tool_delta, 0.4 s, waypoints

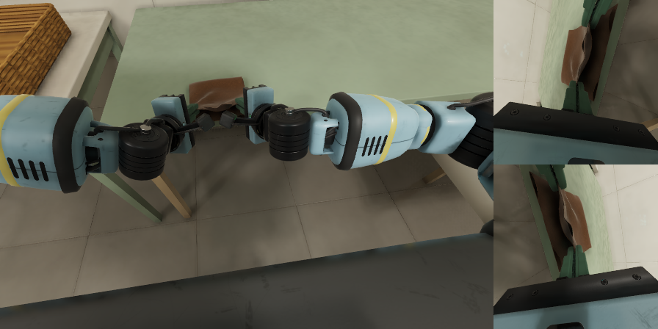R -15 349 397, -42 39 82, -6 -91 41, 2. L -130 349 375, 17 41 90, 7 90 -42, 2. Base. Head -8 58. Camera 1180, 0 85 53, 100 0 0

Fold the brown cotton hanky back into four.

R500495500498500499498 L500506500502500500499 B500500500 E500500
